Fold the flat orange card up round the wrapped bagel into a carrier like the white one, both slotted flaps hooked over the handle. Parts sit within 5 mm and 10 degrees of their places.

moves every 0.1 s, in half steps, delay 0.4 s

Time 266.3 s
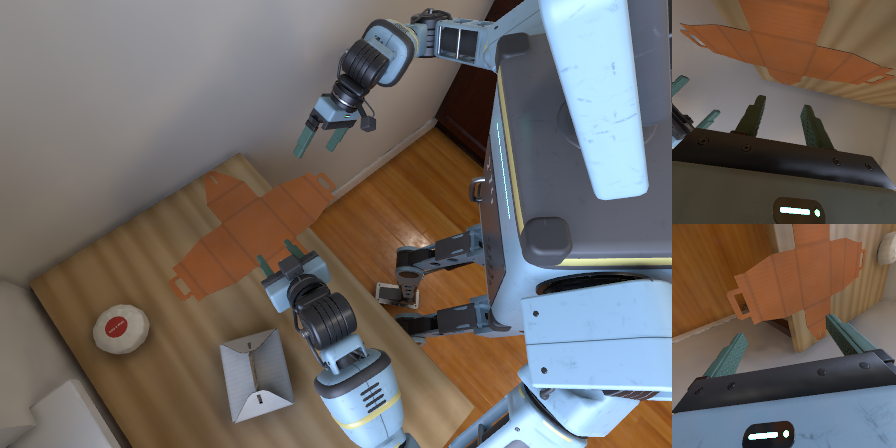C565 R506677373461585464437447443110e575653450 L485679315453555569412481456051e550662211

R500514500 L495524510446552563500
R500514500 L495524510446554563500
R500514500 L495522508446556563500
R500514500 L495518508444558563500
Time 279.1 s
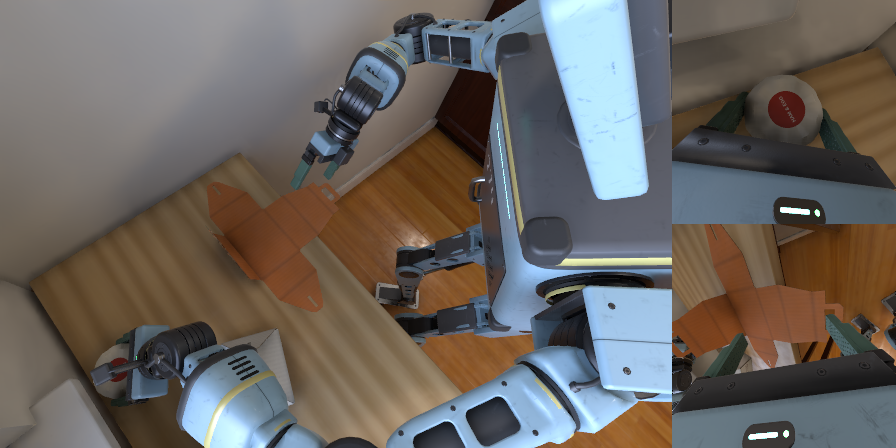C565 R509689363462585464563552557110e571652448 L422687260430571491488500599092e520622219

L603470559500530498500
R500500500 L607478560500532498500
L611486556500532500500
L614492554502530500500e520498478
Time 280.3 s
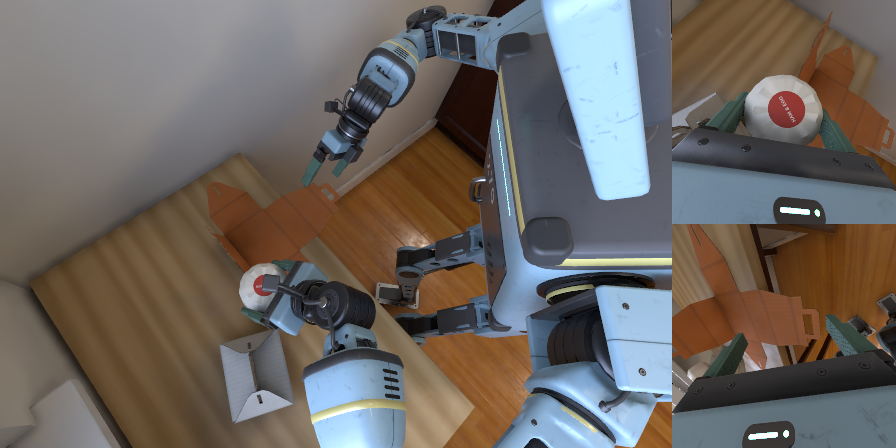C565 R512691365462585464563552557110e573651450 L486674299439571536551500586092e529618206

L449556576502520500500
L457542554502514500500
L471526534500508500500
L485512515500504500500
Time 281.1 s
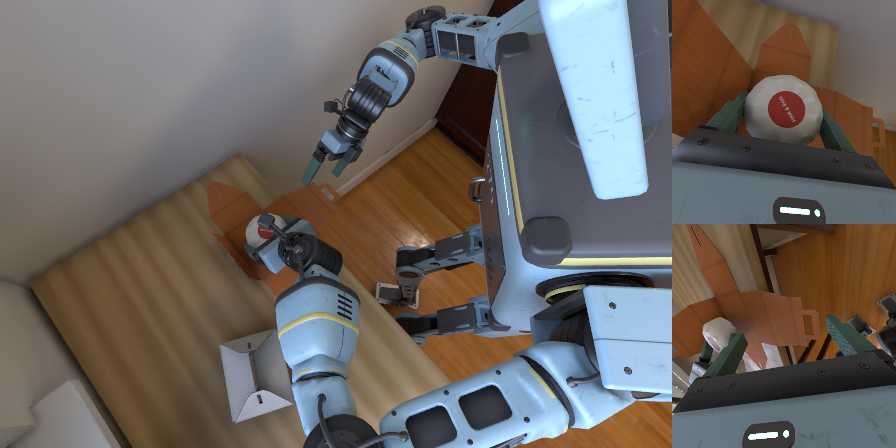C565 R512691365462585464563552557110e573651450 L479691330452571552574501568092e516627230

L494508499500502500500
L490518499
L488526501
L488526501
L492522501
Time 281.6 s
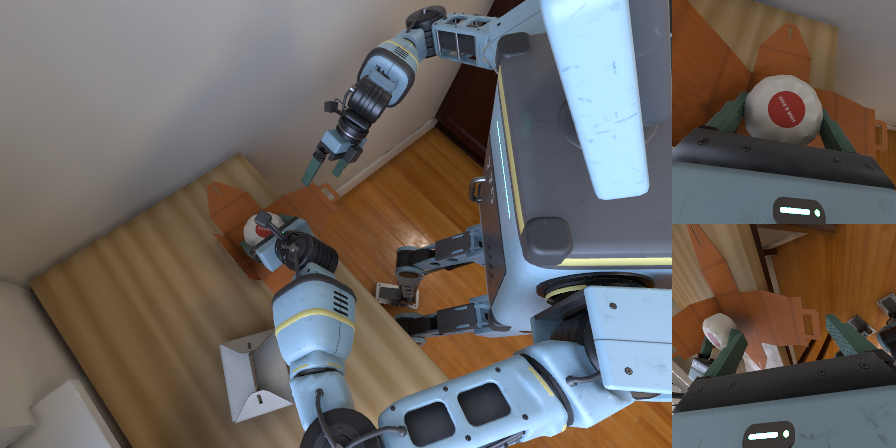C565 R512691365462585464563552557110e573651450 L478692331452571552574500567092e516627231

L496518500500500500510
L500510500500500500506
hold
hold
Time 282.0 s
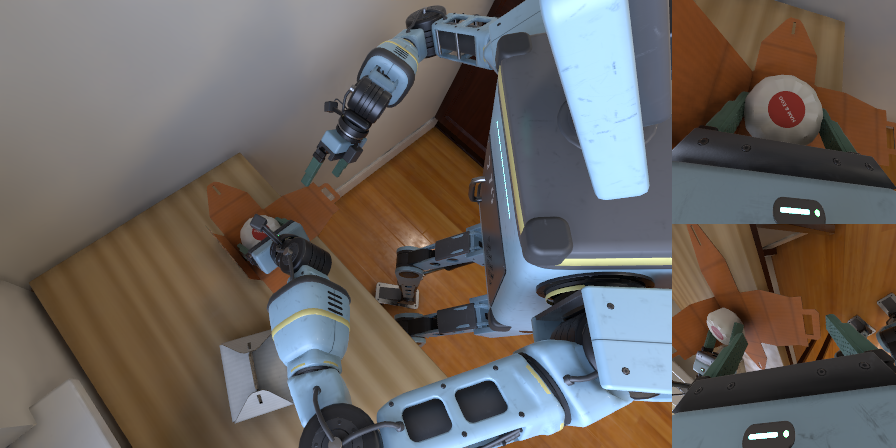C565 R512691365462585464563552557110e573651450 L476697331453571552574500567092e516630232

hold
hold
L502500496
L511498487504500502500
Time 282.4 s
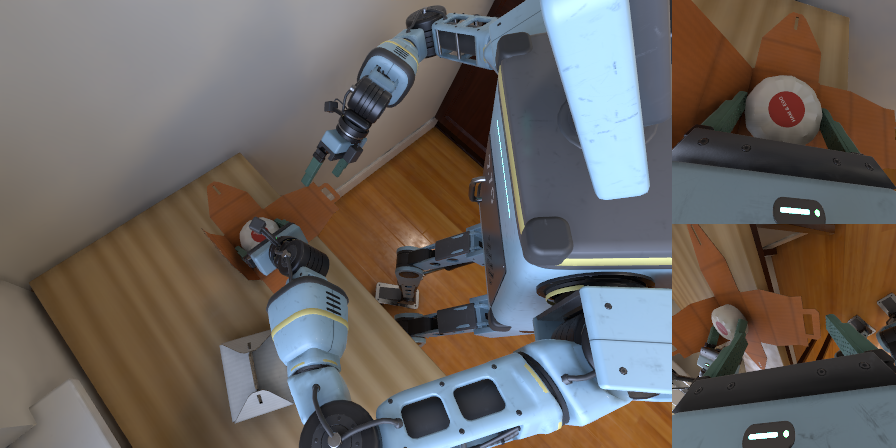C565 R512691365462585464563552557110e573651450 L475699331453571552574500567098e516630233

R500502500 L524496474507500507500
R500516504500500502500 L540494461509500509500
R497532506 L546492454511500511500
R496548504498500502500 L542494458511500509500
R492554495498500502500 L533496467509500507460
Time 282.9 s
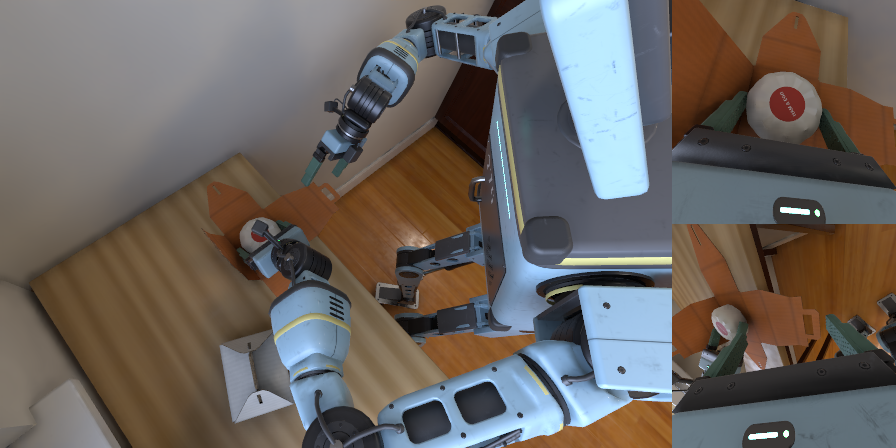C565 R512691365462585464563552557110e573651450 L479698327451568555575500567098e519632228

R483538486 L518502484506500505460
R476516478500500502500 L504510496502500502460
R481504484 L496514502500500500473
L496514502
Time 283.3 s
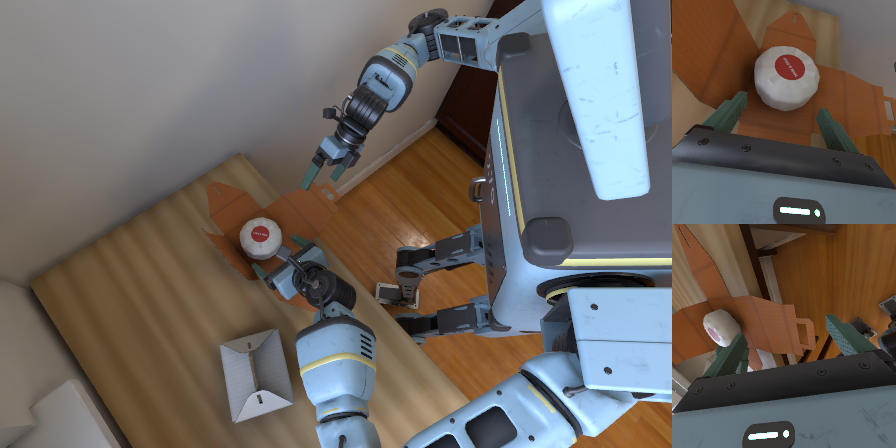C565 R511700365461584463563554557110e576654449 L487697319447561559574500567092e528638215

R500498500 L498514500
L498514500
L496514500
L498512498
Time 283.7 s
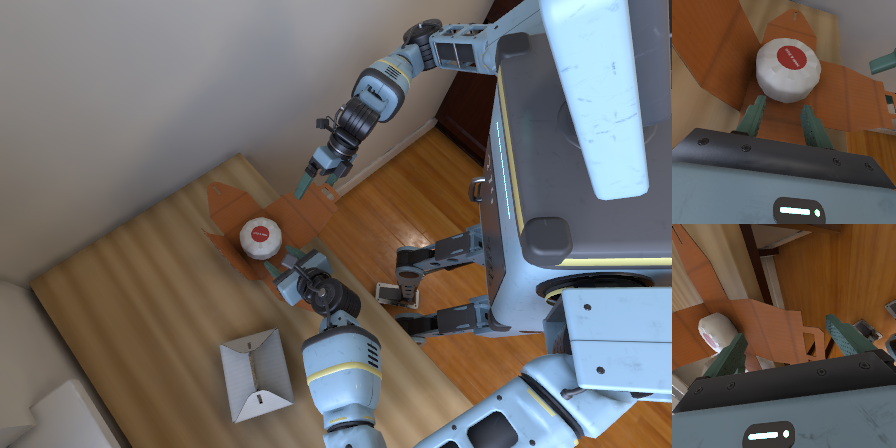C565 R507703362460584463562554557110e574657446 L487700319446560559574501567050e529640215

L498508498
hold
hold
hold
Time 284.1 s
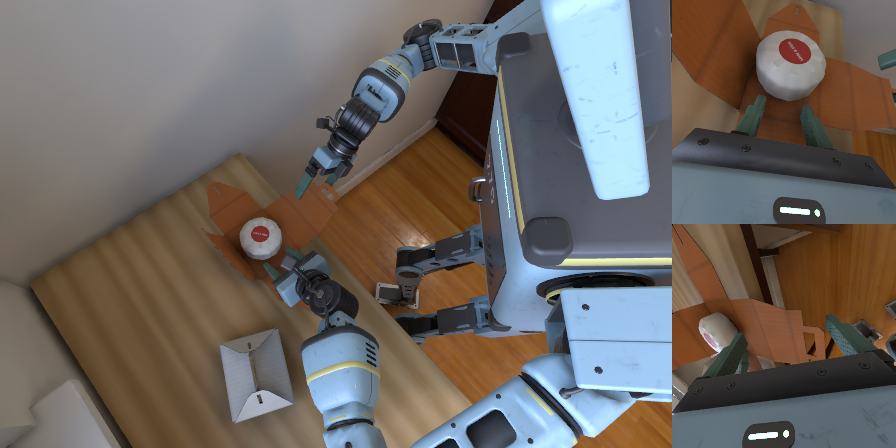C565 R507702362460584463562554557110e574657446 L486702319446560560575500567050e529641216

R494464495
R487428491e470478501
R481414486500502498500e452476494
R476422480505502494500e440480479
R460426470509500491500
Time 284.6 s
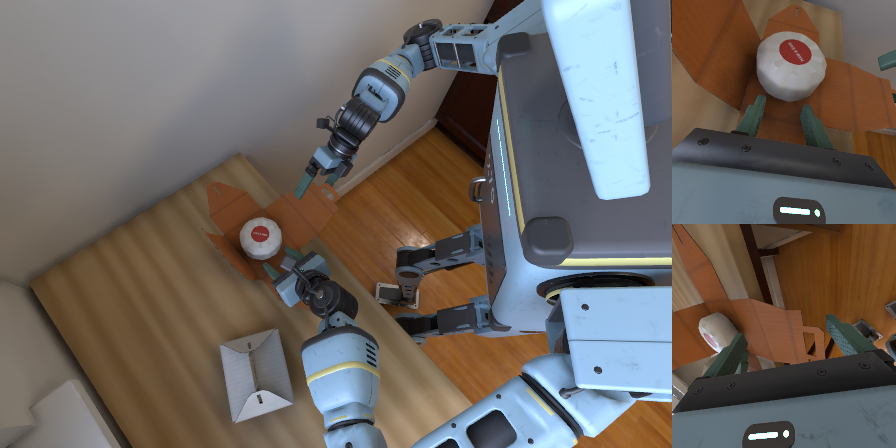C565 R507697362460584463562554557110e573657446 L486702319446559560575501567050e529641215

R443428463511500487500
R426442457511500485500
R414452452511500487500
R412462446511500487500
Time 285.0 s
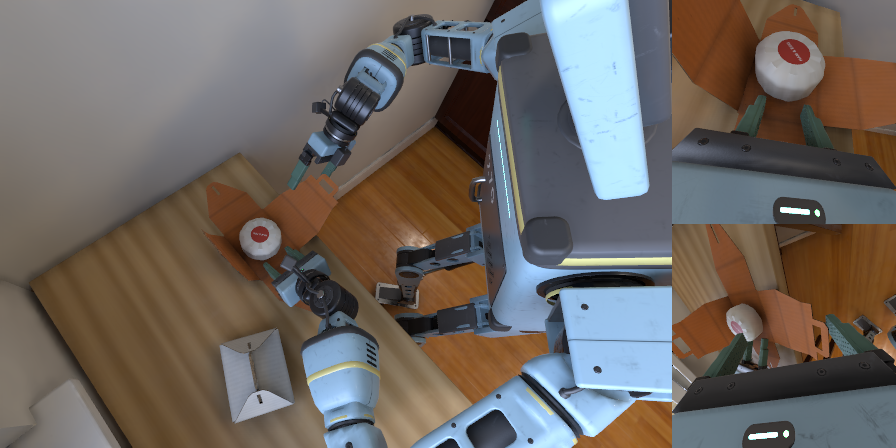C565 R502682358463587467564550558110e560652441 L486702319446559560574501567050e529641215

R417470442509500489500
R421480439507500493500
R425492437507500495500
R433504442504500496500
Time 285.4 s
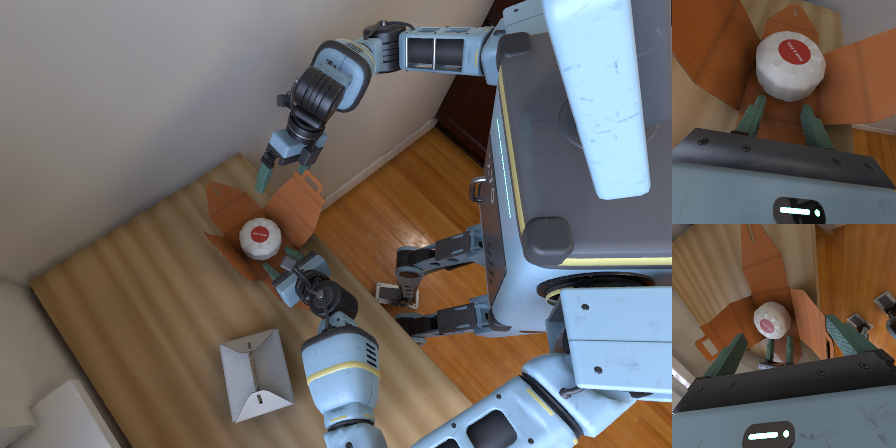C565 R485672348472593475569537562110e539646423 L486702319446559560574501567050e529641216

R442512449502500498500e472476431
R448520455498500502500e483484446
R455524462
R474530478507500495500
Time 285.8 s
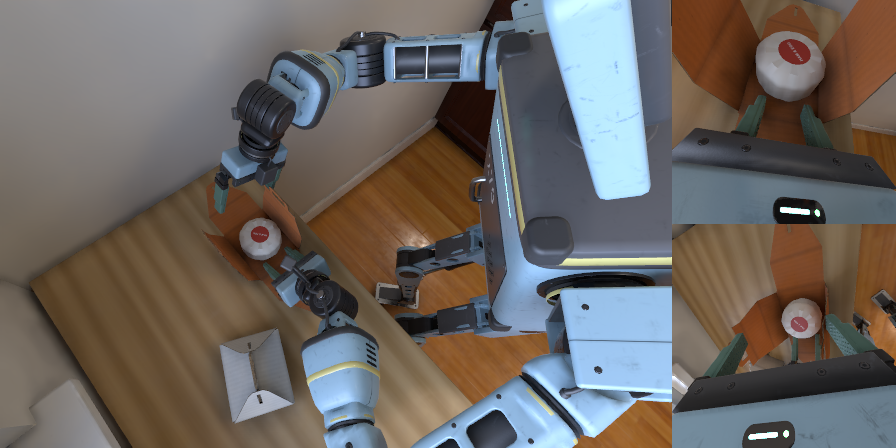C565 R467670334478595479571530564110e528639404 L486702319446559560574500567050e529641215

R494532495518500482500
R517518516522500476500
R532500529520500478500
R533492533516500483500
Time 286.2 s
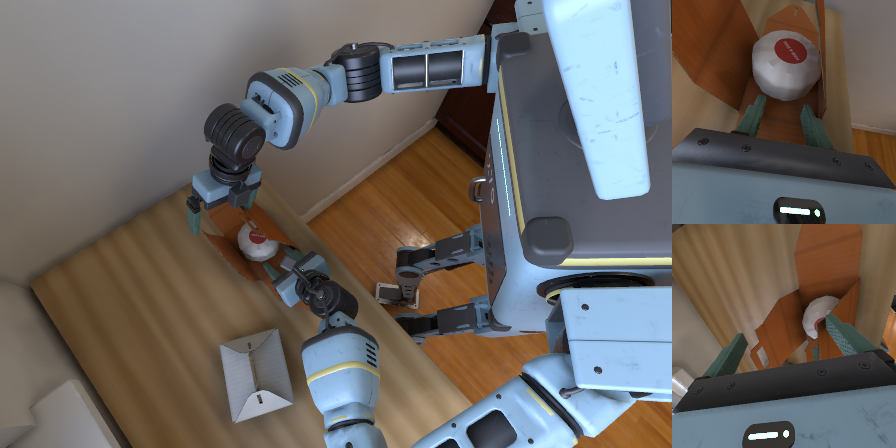C565 R460674327480596481571528564110e525635392 L486702319446559560574501567050e529641215

R530490527511500489482
R528490519509500491500
R529492513509500491490
R528498499505500492490
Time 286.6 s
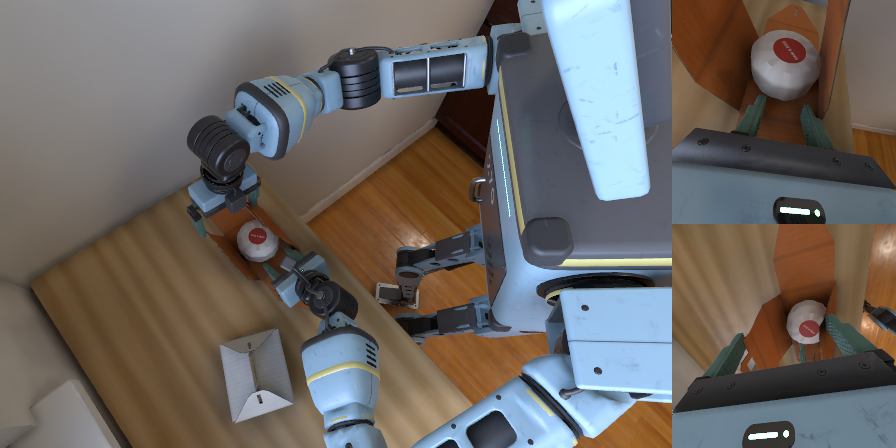C565 R466676332495600495574507567110e523632388 L486702319446559560574501567050e529641215

R528502484502500496490
R526504476500500500464
R522506478500500500460
R513510487500500500460
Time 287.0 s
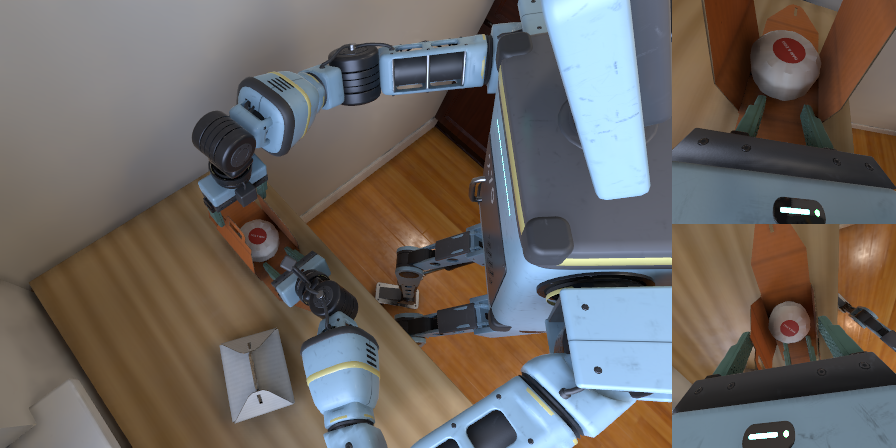C565 R472674334501600500574499567082e523632389 L486702319446559560575500567050e529641215

R505510494500500500490
R500506498500500500490
R498502498500500500490
R498502500500500500490
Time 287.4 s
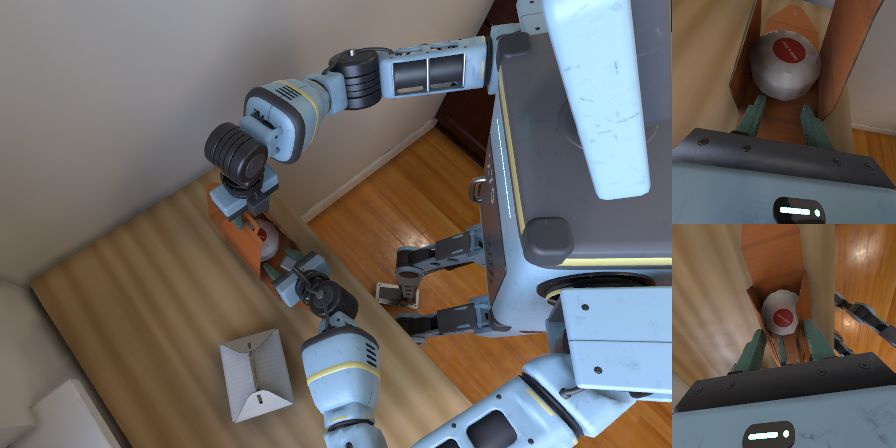C565 R476675330501600501574499567038e524635388 L486702319446559560574500567050e529641215

R498502500500500500492
hold
hold
hold
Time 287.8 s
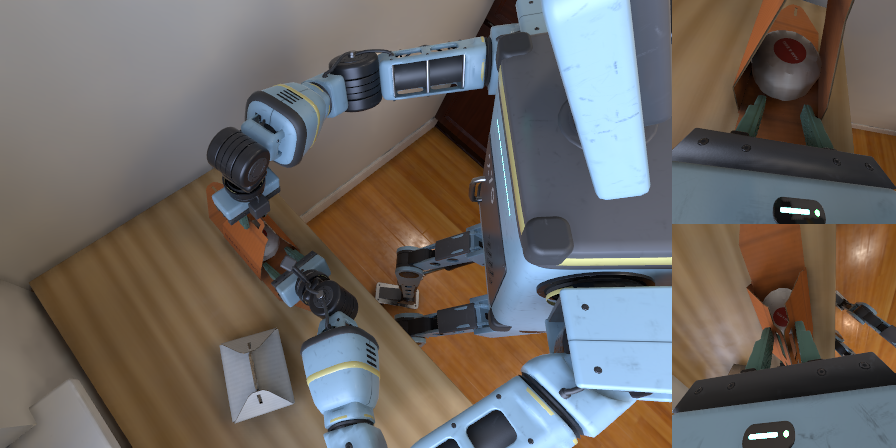C565 R476676330501600501574499567033e524635388 L486702319446559560574500567050e529641215

hold
hold
R498502500
R498504500500500500492
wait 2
R498500500500500500493
